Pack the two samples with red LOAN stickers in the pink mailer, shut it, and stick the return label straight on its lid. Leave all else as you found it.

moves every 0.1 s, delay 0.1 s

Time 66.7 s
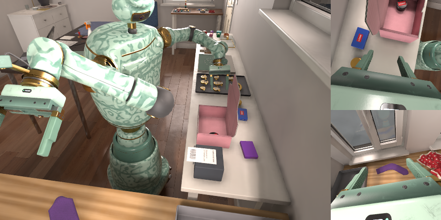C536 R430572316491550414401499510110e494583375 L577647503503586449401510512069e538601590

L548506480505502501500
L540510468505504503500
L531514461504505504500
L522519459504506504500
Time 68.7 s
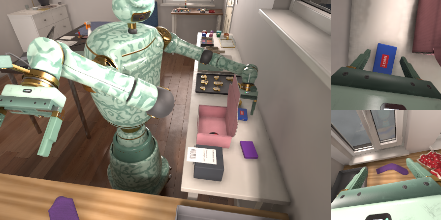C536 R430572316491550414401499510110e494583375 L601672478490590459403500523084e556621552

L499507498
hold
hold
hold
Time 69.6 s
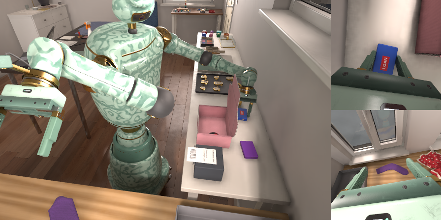C536 R430572316491550414401499510110e494583375 L601674477490590459403500523054e556622551

L500478506
L497470514
L491470526499501499500
L483476537499502500500
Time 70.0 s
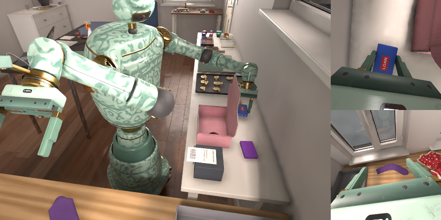C536 R430572316491550414401499510110e494583375 L600665481490591459403500523054e555617559

L476484545498503500500
L469490546498503500500
L463490543
L458486531499500501500
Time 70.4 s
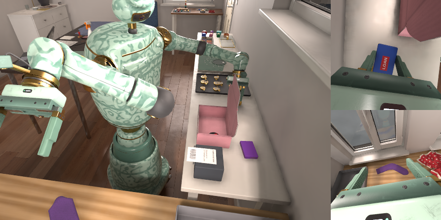C536 R430572316491550414401499510110e494583375 L591659497491590457403502526054e548612575

L454480515500498502500
L454476497502496502500
L456474481502494502500e498497502
L461474468502493502500
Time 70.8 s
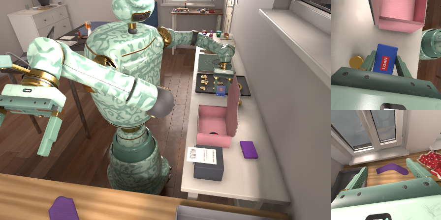C536 R430572316491550414401499510110e494583375 L570650503491590458402501522054e539603588

L466476460502493502500
L473480454502494501500
L480487449501496500500
L486494445500498500500
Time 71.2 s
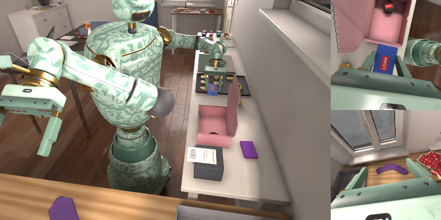C536 R430572316491550414401499510110e494583375 L558642488493591460401498513054e546609578

L492500443
L498508446498500499500
L502516450498501498500
L503521463498501499500
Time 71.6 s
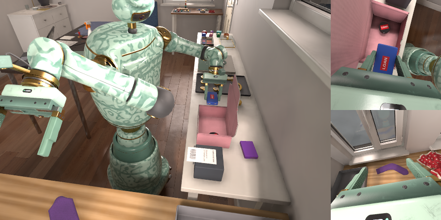C536 R430572316491550414401499510110e494583375 L555643462494591460401499511054e558618550

L502524479498501499500
L501521492
L500511499
L500503501
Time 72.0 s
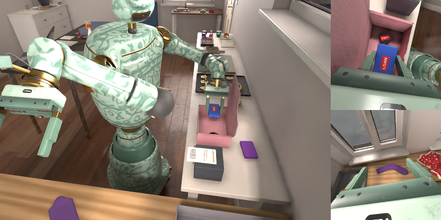C536 R430572316491550414401499510110e494583375 L556652453495591458401500513054e556622546

hold
L500500501
hold
L500501501
L500511501
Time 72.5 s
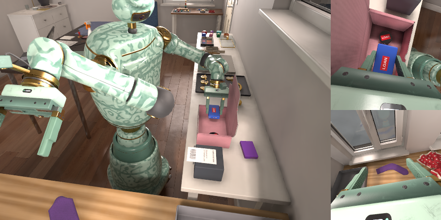C536 R430572316491550414401499510110e494583375 L556652453495591458401500513054e556623546

L500522501
L500530501
L501533501
L500530501
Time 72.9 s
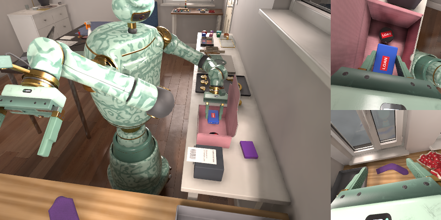C536 R430572316491550414401499510110e494583375 L557664453495591458401500513054e553628547

L500525501e491514501
L500518500
L500512500
hold
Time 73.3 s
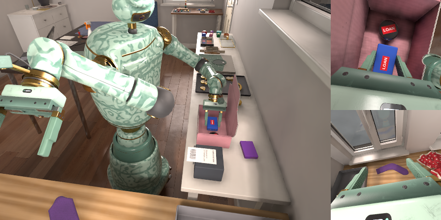C536 R430572316491550414401499510110e494583375 L557673454495591458401500513054e550632548

L499501501
hold
L500500500
R499500500500500500460 L500500500500500500517
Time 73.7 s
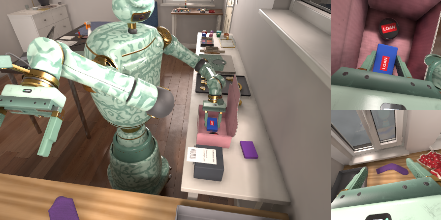C536 R430572316491550414401499510110e494583375 L557674454495591458401500513054e550632548

R499500500500500500460
R500499501500500500460
R500499501500500500460
R500499500500500500460
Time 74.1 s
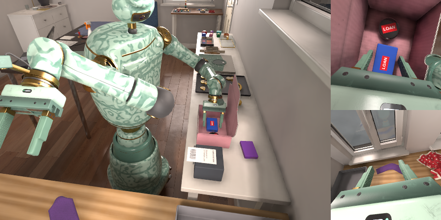C536 R430572316491550414401499510066e494583375 L557674454495591458401500513071e550632548

R499500500500500500460
R499500500500500500485
hold
R501499502500501502500 L500497500
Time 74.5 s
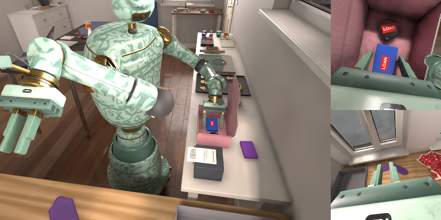C536 R430572316491550414401499510020e494583375 L557674454495591458401500513071e550632548

R507500511503503514500 L500484500
R515500522507506528500 L500470501
R525502531510509538500 L500458503498500500500
R531505537510512544500 L499451506496500501500
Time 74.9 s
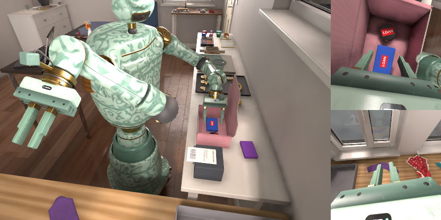C536 R436573324466549420408464516020e499599384 L557662454495590457401501512071e553628548

R533507540509516546500 L498449513495500501500
R534507542506520545500 L497451521494500500500
R534504544500523544500e469573537 L496455528493500499500
R535500545494526542500e461562527 L495460533493500500500
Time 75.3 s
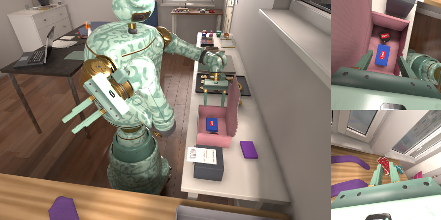C536 R449575343423516438457415531020e492633403 L556642462496586449401502512071e554619558

R537495545486529539500e460547515 L497463537493500500500e487485541
R540492546479529537500e463533503 L501465540493500500500
R544491545472528534500e469522491 L507470542492500500500
R548493544467526531500e475512481 L513475542491500500500
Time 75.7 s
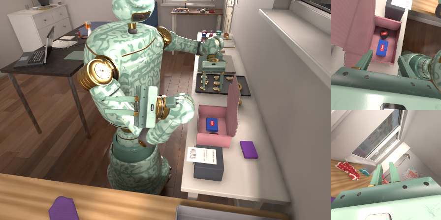C536 R463573360411465472514419556020e480647406 L555628477497581441401504512071e549614572

R551497542464524529500e481503474 L523483540490500501500
R552502540463522527500e485497470 L533490536489500502500
R553508539462519525500e488492468 L541498529488500502500
R552513538463517523500e491488467 L546504522488500502500e490498508
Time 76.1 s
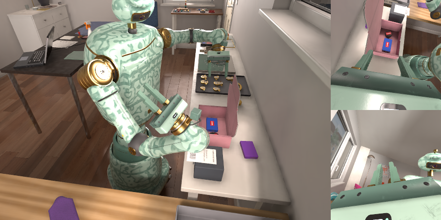C536 R487573380436431535564478574020e471648394 L568622494495569428401505511071e533598594

R550519537464515520500 L548510515488500502500e501522494
R547523537466513518500 L548514509487501503500e508535484
R544528537467511516500 L544518499486501504500e513541475
R541532537468509514500 L538521488485501504500
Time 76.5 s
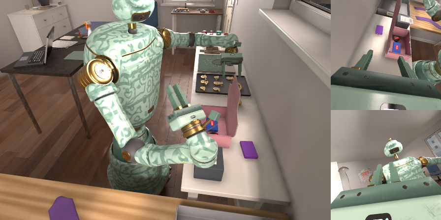C536 R508582397463446576575531559020e468642382 L588627499492553416401503512071e536611588

R538536536469508511500 L526523473483501504500
R536539535469508509500 L514520463483501505500
R533541534468507506500 L503513462488500504500
R530543533467506504500 L498505467493500502500
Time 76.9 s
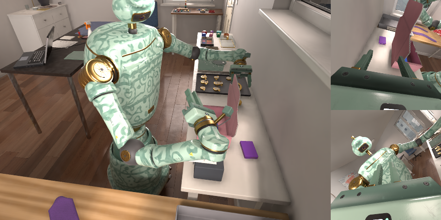C536 R523598413476482595574560530020e470635375 L597635487488532406401500513071e540626574

R528545532467505501500 L497501480
R528547531466504499500e516483498 L498499493499500500500
R528548529463503495500e519481501
R528548526461502491500e521480502
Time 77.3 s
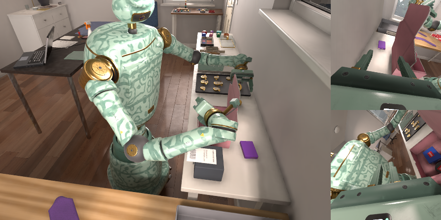C536 R535618427482530594576564494020e477627374 L596635482488529405401500512071e541628571

R529548522459499485500e523477504
R532547517457497481500e525477507
R535542511457495477500e524477509
R534536505460493475500e521481511 L499500500
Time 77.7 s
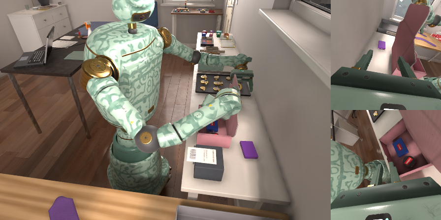C536 R548638435495580560590529469020e487618377 L596635482488529405401500513071e541628571

R525529500471494480500
R515523499483496487500
R507514499492498494500
hold
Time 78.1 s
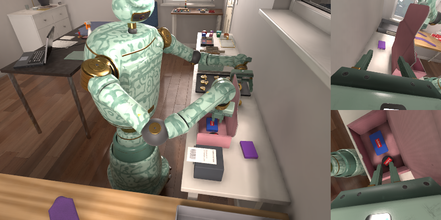C536 R556648436510593535596501471020e490616380 L596635482488529405401500513071e541628571

hold
hold
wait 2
R499513501 L500499500500500500494
R498528503
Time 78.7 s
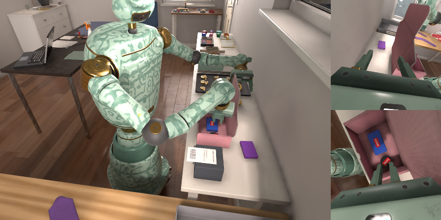C536 R556649436511593534596500471020e490617380 L596635482488529405401500513069e541628571

R498538504
R499539504
R499534503
R498526502e494516507 L497499501
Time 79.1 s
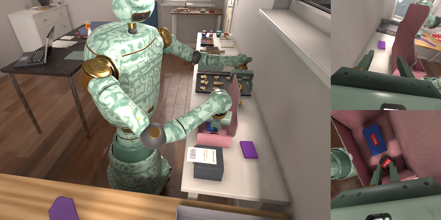C536 R555663437510593534596500470020e488623382 L596635482488529405401500513065e541628571

R499518501 L488499501
R499513500 L479499502
R499507500 L473499503
L472499503
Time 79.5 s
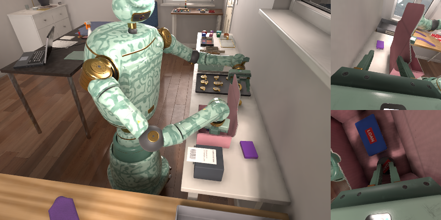C536 R555671438511593535595500470019e486628384 L590635482488529405401500512065e537629576

L473499499
L475498493
L479499484
L486499476
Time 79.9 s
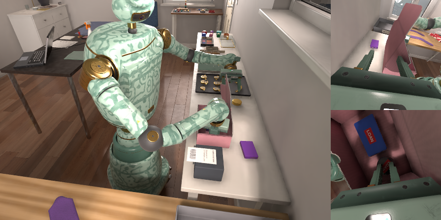C536 R555671438511593535596500470019e486628384 L579635481488530405401500512064e532629580

L492500472
L495499470
L497499472
L498499476
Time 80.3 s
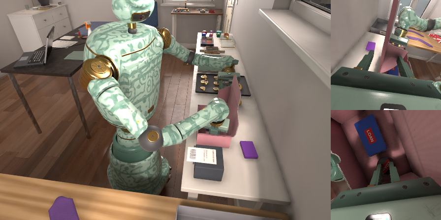C536 R555671438511593535595500470019e486628384 L576635470488530405401500513065e536633573

L499500485
hold
hold
hold
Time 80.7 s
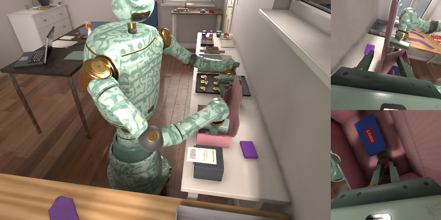C536 R555671438511593535595500470019e486628384 L576635464488529405401500513065e537634571

hold
hold
L501501500
hold
L501501499
